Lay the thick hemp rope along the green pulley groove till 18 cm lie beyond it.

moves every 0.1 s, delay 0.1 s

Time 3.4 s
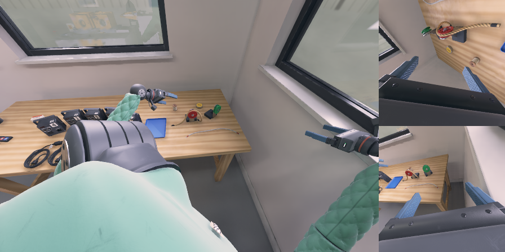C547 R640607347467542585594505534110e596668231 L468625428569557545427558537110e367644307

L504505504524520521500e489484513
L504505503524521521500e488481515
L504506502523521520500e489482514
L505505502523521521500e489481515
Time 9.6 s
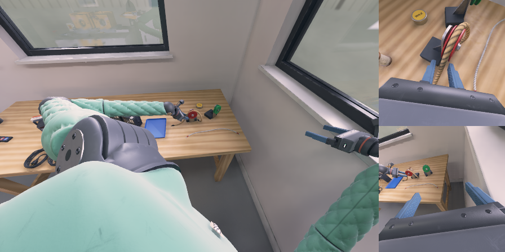C547 R640607347467542585594505534110e596668230 L492670434551574543549516414030e357587357

L500498499500500500470
hold
hold
hold
L500498498
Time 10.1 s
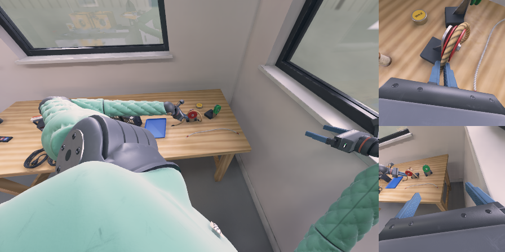C547 R640608347467542585594505534110e596668230 L493670434551574543549516414010e357587357

hold
L499497498
L497491498500500502500
L495484498499500506500
L496474498498500511500
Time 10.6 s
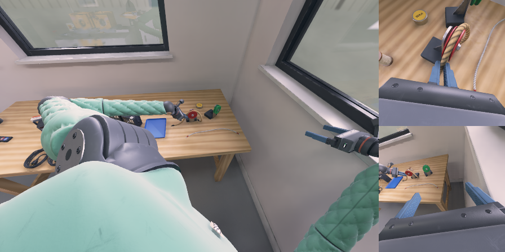C547 R640607347467542585594505534110e596668230 L492668434550575543548517414010e357587357

L500468498497500514500e512475525
L507465499497500517500e518481530
L512465500497500519500e527478539
L520463503497500519500e540459553
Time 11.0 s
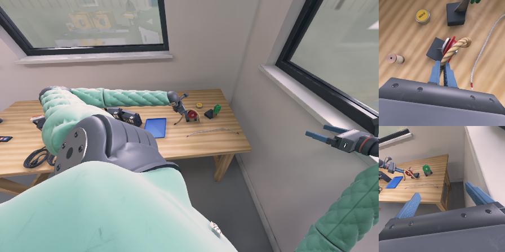C547 R640607347467542585594505534110e597668230 L493655434533586540544523413010e360579364

L528464504497500517500
R500498498 L535461505498500513500
L537460504498500509500
L531458503499500505500
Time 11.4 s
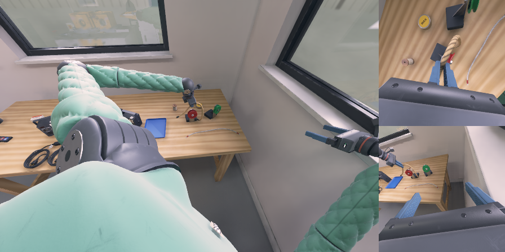C547 R640607346467542585594505534110e596668229 L505641436514592536538529412010e376561384

L524455502
R499498498 L515453501
L510446501500500500500
L515449503499496501500
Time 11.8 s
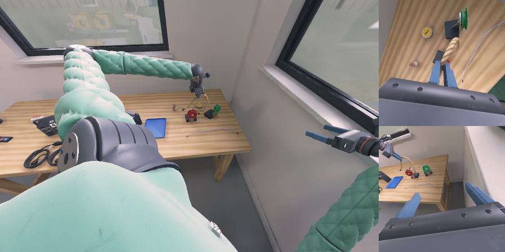C547 R640607346467542585594505534110e596668229 L513623437511593536537530412010e385550391

L526459508499491502500
L537471513498487503500
R502500498 L542478515498484504500
L543483516498483504500
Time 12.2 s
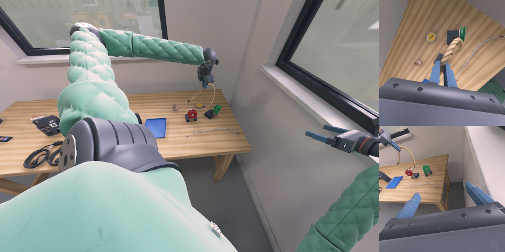C547 R640607347467542585594505535110e596668229 L525608442503594534548529417010e399533398

R499498498 L545487517498482503500
L545494518498482503500
L547501519498482503500
R499498498 L548509519498482503500e586490513
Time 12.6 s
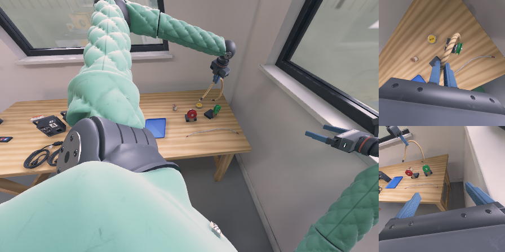C547 R639607346467542585594505534110e595668229 L544605450489595530567530432010e427513405

L546514518498482503500
L537523515498483503500e576503506
L523534510498486502500e565505503
L509545505499488502500e551514503
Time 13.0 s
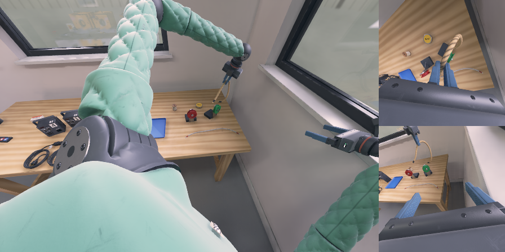C547 R639607346467542585594505534110e595668229 L560613457478595522580531449010e458509408

L503550503499489502500
L501552502499489502500e544526504
L502553502499490501500e557513497
L500547497499491501500e561501491
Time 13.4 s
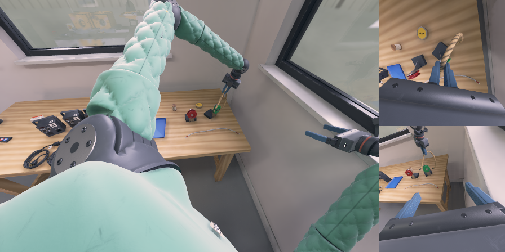C547 R639607346467542585594505534110e595668229 L562635459472595516587532462010e474515409

L494533488500493501500e541502493
R501498497 L484520478500495501500e510507500
L474510469e488506504
R497497498 L470505466
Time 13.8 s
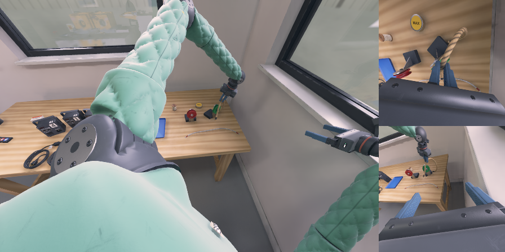C547 R638607346467542585594505534110e593668229 L558649454469594513589534470010e485513407

R498498499 L471507467502500499500
L478510474504500498500
L485513482507500497500
L490512488508500496500
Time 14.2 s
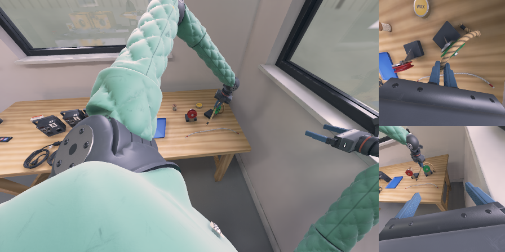C547 R639607346467542585594505535110e595668229 L548653442471594517590532471010e478510408

L493509492507500496500
R499498498 L494505495505500497500
L497501497
hold
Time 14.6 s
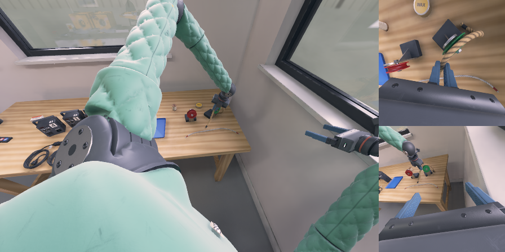C547 R639607346467542585594505535110e595668229 L545657440476594525591531474010e477508407

hold
hold
L500498499
hold
